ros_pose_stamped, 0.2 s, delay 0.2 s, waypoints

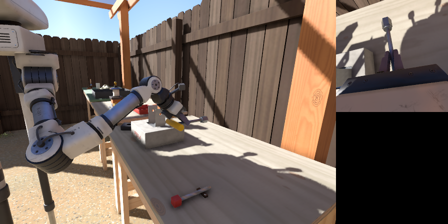R 796 -150 151, 70 14 -70, 19 -98 -1, 11. Base. Camera 518 -798 358, 28 93 -23, 96 -29 1
pose: {position: {x: 0.7962, y: -0.1495, z: 0.1514}, orientation: {x: -0.918, y: -0.089, z: -0.384, w: 0.040}}
gripper: {position: 0.0112}
base: {forward: 0.0000, left: 0.0000, turn_left: 0.000}

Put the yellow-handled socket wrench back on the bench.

pose: {position: {x: 0.7952, y: -0.1489, z: 0.0623}, orientation: {x: -0.918, y: -0.089, z: -0.383, w: 0.040}}
gripper: {position: 0.0005}
base: {forward: 0.0005, left: -0.0003, turn_left: 0.000}
